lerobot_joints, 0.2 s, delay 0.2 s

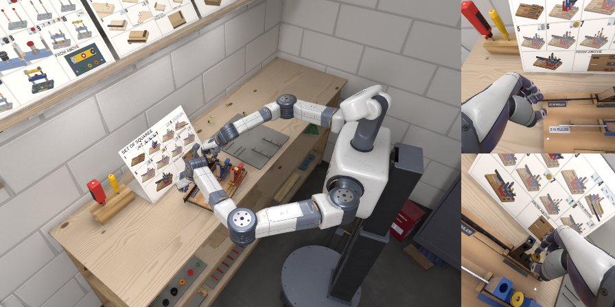R joints 81 20 -90 75 50 -65 63, 697 -63 91, -1 0 -100, 100 0 -1, 6, tips 15 32 123, 16 62 125, 7 43 70, -10 40 62, -21 39 56. L joints 86 36 -87 76 76 -62 67, 690 153 147, -13 -40 -91, -94 -25 24, 18, tips 15 -31 124, 21 -64 125, 4 -63 125, -12 -64 122, -27 -66 110. Torso joints 727. Base. Camera 172 970 1253, 26 -67 -70, -93 -36 -1
{"right_j1.pos": 80.9, "right_j2.pos": 20.4, "right_j3.pos": -89.6, "right_j4.pos": 74.5, "right_j5.pos": 50.2, "right_j6.pos": -65.5, "right_j7.pos": 63.3, "right_grip.pos": 6, "right_thumb_x.pos": 15.1, "right_thumb_y.pos": 32.1, "right_thumb_z.pos": 123.3, "right_index_x.pos": 15.6, "right_index_y.pos": 62.3, "right_index_z.pos": 124.6, "right_middle_x.pos": 6.8, "right_middle_y.pos": 43.5, "right_middle_z.pos": 69.8, "right_ring_x.pos": -9.6, "right_ring_y.pos": 40.3, "right_ring_z.pos": 61.7, "right_little_x.pos": -20.8, "right_little_y.pos": 39.3, "right_little_z.pos": 55.7, "left_j1.pos": 86.0, "left_j2.pos": 36.1, "left_j3.pos": -87.4, "left_j4.pos": 76.5, "left_j5.pos": 75.7, "left_j6.pos": -62.2, "left_j7.pos": 67.2, "left_grip.pos": 19, "left_thumb_x.pos": 14.8, "left_thumb_y.pos": -30.6, "left_thumb_z.pos": 124.2, "left_index_x.pos": 20.8, "left_index_y.pos": -63.6, "left_index_z.pos": 125.4, "left_middle_x.pos": 3.6, "left_middle_y.pos": -63.4, "left_middle_z.pos": 125.1, "left_ring_x.pos": -12.2, "left_ring_y.pos": -63.6, "left_ring_z.pos": 121.9, "left_little_x.pos": -27.2, "left_little_y.pos": -65.8, "left_little_z.pos": 109.7, "t1.pos": 727.4, "forward.pos": 0.0, "left.pos": 0.0, "turn_left.pos": 0.0}

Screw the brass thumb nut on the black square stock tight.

{"right_j1.pos": 80.1, "right_j2.pos": 2.7, "right_j3.pos": -86.6, "right_j4.pos": 53.4, "right_j5.pos": 44.5, "right_j6.pos": -95.9, "right_j7.pos": 103.7, "right_grip.pos": 0, "right_thumb_x.pos": 15.0, "right_thumb_y.pos": 35.1, "right_thumb_z.pos": 122.3, "right_index_x.pos": 15.6, "right_index_y.pos": 59.3, "right_index_z.pos": 123.6, "right_middle_x.pos": 6.8, "right_middle_y.pos": 43.5, "right_middle_z.pos": 66.8, "right_ring_x.pos": -9.6, "right_ring_y.pos": 40.3, "right_ring_z.pos": 58.7, "right_little_x.pos": -20.8, "right_little_y.pos": 39.3, "right_little_z.pos": 53.7, "left_j1.pos": 86.0, "left_j2.pos": 36.2, "left_j3.pos": -87.4, "left_j4.pos": 76.6, "left_j5.pos": 75.7, "left_j6.pos": -62.1, "left_j7.pos": 67.3, "left_grip.pos": 19, "left_thumb_x.pos": 14.8, "left_thumb_y.pos": -30.6, "left_thumb_z.pos": 124.2, "left_index_x.pos": 20.8, "left_index_y.pos": -64.4, "left_index_z.pos": 125.1, "left_middle_x.pos": 3.6, "left_middle_y.pos": -63.5, "left_middle_z.pos": 125.1, "left_ring_x.pos": -12.1, "left_ring_y.pos": -63.6, "left_ring_z.pos": 121.9, "left_little_x.pos": -27.2, "left_little_y.pos": -66.0, "left_little_z.pos": 109.8, "t1.pos": 727.9, "forward.pos": 0.0, "left.pos": -0.1, "turn_left.pos": 0.0}
